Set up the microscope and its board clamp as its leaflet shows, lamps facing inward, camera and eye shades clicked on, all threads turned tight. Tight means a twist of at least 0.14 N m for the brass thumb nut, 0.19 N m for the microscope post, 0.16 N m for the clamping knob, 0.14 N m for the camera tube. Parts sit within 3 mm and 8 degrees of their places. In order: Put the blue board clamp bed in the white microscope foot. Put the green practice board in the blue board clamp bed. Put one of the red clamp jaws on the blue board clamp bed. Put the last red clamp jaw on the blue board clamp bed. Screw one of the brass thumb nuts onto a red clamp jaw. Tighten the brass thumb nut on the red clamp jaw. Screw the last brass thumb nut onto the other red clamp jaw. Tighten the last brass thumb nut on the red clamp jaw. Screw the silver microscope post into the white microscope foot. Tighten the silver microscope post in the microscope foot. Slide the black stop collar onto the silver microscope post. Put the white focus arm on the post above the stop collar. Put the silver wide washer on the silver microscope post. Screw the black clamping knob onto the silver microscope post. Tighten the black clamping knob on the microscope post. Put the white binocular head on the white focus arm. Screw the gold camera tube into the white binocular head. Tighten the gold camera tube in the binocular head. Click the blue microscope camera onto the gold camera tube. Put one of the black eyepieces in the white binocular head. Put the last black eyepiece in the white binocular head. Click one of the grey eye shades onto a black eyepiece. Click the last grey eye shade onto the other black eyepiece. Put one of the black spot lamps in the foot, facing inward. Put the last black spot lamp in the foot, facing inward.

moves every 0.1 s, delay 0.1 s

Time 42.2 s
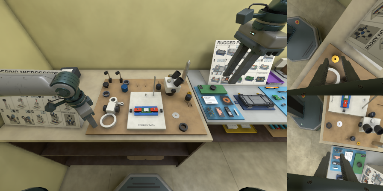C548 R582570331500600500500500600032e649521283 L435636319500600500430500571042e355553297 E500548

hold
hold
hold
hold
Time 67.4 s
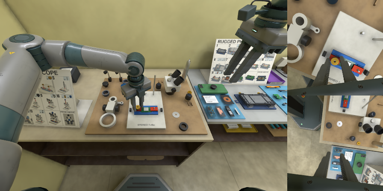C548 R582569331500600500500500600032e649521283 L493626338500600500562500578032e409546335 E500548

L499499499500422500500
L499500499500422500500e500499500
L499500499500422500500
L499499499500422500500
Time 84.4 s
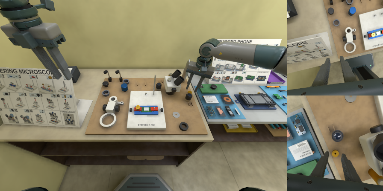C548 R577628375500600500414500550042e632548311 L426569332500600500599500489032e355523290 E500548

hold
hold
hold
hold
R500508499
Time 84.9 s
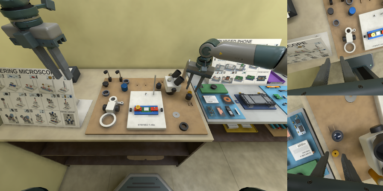C548 R577628375500600500414500550042e632548311 L427568332500600500599500489032e356523290 E500548

R500517499
R500523499
R500522499
R500515499
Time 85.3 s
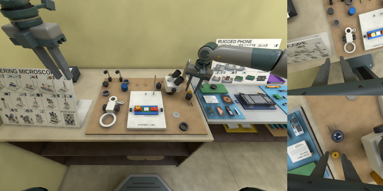C548 R577635375500600500414500550042e632550312 L427569332500600500599500489032e356523290 E500548

hold
hold
hold
hold
R500499499500500500473
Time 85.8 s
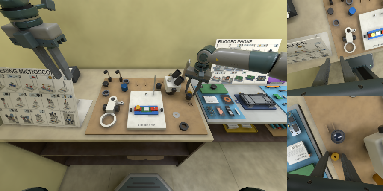C548 R577636375500600500414500550042e632552312 L427569332500600500599500489032e356523290 E500548

hold
hold
R501497499
R500486498500498500500
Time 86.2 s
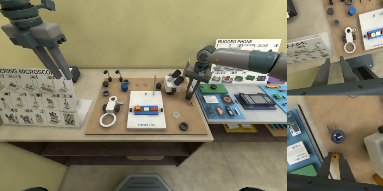C548 R577636375500600500414500550024e632552312 L427569332500600500599500489032e356523290 E500548

R499473495500494500500
R496460485500488500500
R493453473500482500500
R491451462500478500500e514477485
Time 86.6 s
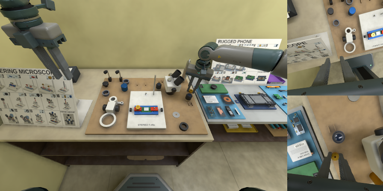C548 R576627371500600500409500541024e634547310 L427569332500600500599500489032e356523290 E500548

R488452455500476500500e514477484
R484456452499475500500e511477486
R478460450499474500500
R470466451499474500500
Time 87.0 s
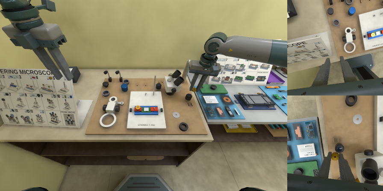C548 R572613358500600501401500516024e638540305 L427569332500600500599500489032e355523291 E500548

R462472452499474500500
R454481455499475500500
R448488458499475500500e476488521
R444496462499475500500
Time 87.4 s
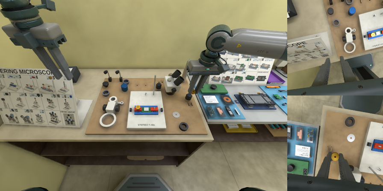C548 R559606344500600501401501489024e635536307 L427569332500600500599500489032e355523291 E500548

R441501467499475500500
R438506474499474501500
R437510481499474501500e451501537
R436514491499474501500
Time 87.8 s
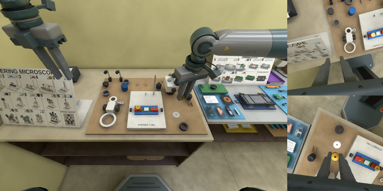C548 R543606336501600500406501466024e623535317 L427569332500600500599500489032e356523291 E500548

R438519499500475501500
R442523505500476501500
R449526508501478501500
R463528506501482501500
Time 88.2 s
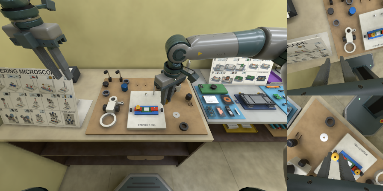C548 R522614336500600499421500439024e606538328 L427569332500600500599500489032e356523290 E500548

R477527504501486500500
R490520501
R497511500
hold
